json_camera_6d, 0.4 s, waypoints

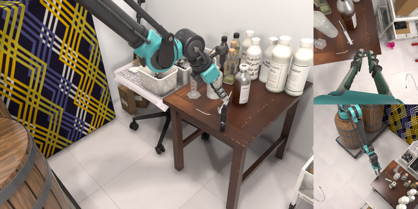R 228 -37 937, 53 54 65, 37 54 -76, 15. Camera 727, -9 -79 -60
{"arm": {"position": [0.228, -0.037, 0.937], "rotation": [0.762, -0.642, -0.086, 0.370, 0.540, -0.756], "gripper": 0.015}}

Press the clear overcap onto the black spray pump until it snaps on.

{"arm": {"position": [0.232, -0.030, 0.938], "rotation": [0.758, -0.648, -0.080, 0.372, 0.529, -0.763], "gripper": 0.014}}
